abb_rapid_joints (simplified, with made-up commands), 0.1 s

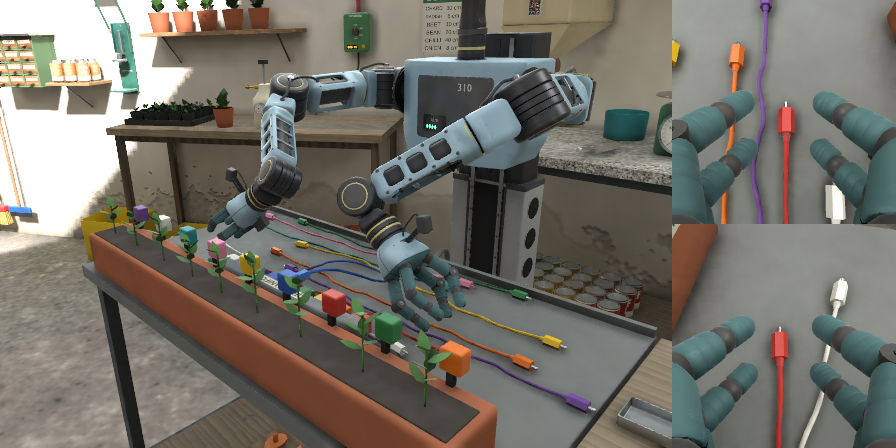R joints 92 21 -116 75 -117 101 44, 567 -274 72, 15 -75 -64, -98 -20 1, 35, tips 19 -26 131, 19 26 131, -19 26 131, -19 -27 131. L joints 98 17 -127 75 -103 100 54, 541 278 73, 3 77 -64, 100 -4 0, 36, tips 19 26 131, 19 -26 131, -19 -26 131, -19 27 131. Torso joints 650. Base. Camera 1146 689 478, -65 -68 -34, -72 70 -3
T_ROB_R: MoveAbsJ [92.1,21.0,-116.2,75.0,-117.4,100.9,44.4], v10, fine, tool0;
T_ROB_R: g_MoveTo 35.5;
T_ROB_R: Set_thumb [18.6,-26.0,131.3];
T_ROB_R: Set_index [18.6,25.7,131.1];
T_ROB_R: Set_middle [-18.6,26.3,131.1];
T_ROB_R: Set_ring [-18.6,-26.7,130.8];
T_ROB_L: MoveAbsJ [98.4,17.2,-126.9,74.7,-102.7,99.6,53.7], v10, fine, tool0;
T_ROB_L: g_MoveTo 36.2;
T_ROB_L: Set_thumb [18.6,26.0,131.3];
T_ROB_L: Set_index [18.6,-26.4,131.4];
T_ROB_L: Set_middle [-18.6,-26.3,131.0];
T_ROB_L: Set_ring [-18.6,26.9,131.1];
Set_torso [650.2];
Set_base [0.0,0.0,0.0];

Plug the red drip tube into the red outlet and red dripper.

T_ROB_R: MoveAbsJ [91.8,21.1,-116.5,74.8,-117.8,100.3,44.6], v20, fine, tool0;
T_ROB_R: g_MoveTo 26.2;
T_ROB_R: Set_thumb [18.6,-21.0,131.3];
T_ROB_R: Set_index [18.6,20.7,131.2];
T_ROB_R: Set_middle [-18.6,21.3,131.1];
T_ROB_R: Set_ring [-18.6,-22.7,130.8];
T_ROB_L: MoveAbsJ [97.9,17.1,-127.0,73.8,-102.7,99.4,53.7], v40, fine, tool0;
T_ROB_L: g_MoveTo 26.0;
T_ROB_L: Set_thumb [18.6,21.0,131.3];
T_ROB_L: Set_index [18.6,-20.4,131.4];
T_ROB_L: Set_middle [-18.6,-21.3,131.0];
T_ROB_L: Set_ring [-18.6,21.9,131.1];
Set_base [0.1,0.0,0.0];
